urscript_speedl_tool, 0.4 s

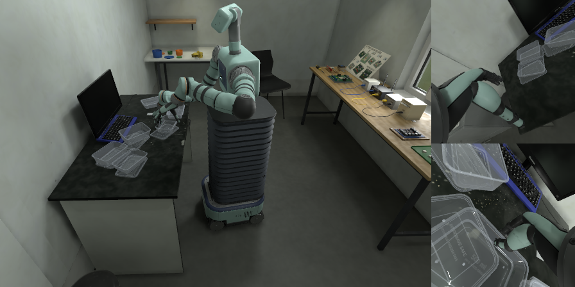R -382 850 1458, 21 98 -1, -97 21 13, 0, tips 13 33 104, 17 43 105, 4 43 105. L -221 578 992, 0 100 1, 98 0 20, 81, tips 13 10 103, 18 -89 104, 3 -90 105. Base. Camera 881, 0 57 82, 100 0 0

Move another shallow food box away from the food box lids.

speedl(in_tool([-0.001, -0.002, -0.006, 0.00, 0.00, 0.00]), a=5) # right
rq_move(254) # right
set_thumb([0.002, 0.012, -0.005]) # right
set_index([0.000, -0.006, -0.003]) # right
set_middle([0.000, -0.003, -0.001]) # right
speedl(in_tool([0.000, 0.000, 0.000, 0.00, 0.00, 0.00]), a=5) # left
rq_move(0) # left
set_thumb([0.000, 0.000, 0.000]) # left
set_index([0.000, 0.000, 0.000]) # left
set_middle([0.000, 0.000, 0.000]) # left
set_base([0.000, 0.000, 0.000])
